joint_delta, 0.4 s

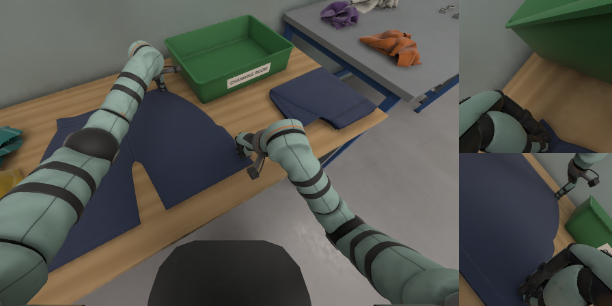R joints 33 15 -27 126 61 -120 54, 435 -43 21, 0 0 -100, 81 59 0, 0, tips 12 38 103, 20 39 105, 3 39 104. L joints 69 24 -16 48 35 -84 66, 738 262 14, 0 0 -100, -90 -43 0, 0, tips 12 -37 105, 18 -41 105, 3 -38 104. Torso joints 180. Base. Head 0 48. Camera 175 0 480, 50 0 -87, 0 -100 0

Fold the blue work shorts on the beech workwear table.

R498501498499496505497501t500500501i498500500m500501501 L499500499499499502500500t507462474i496527483m502512493 B500500500 E500500
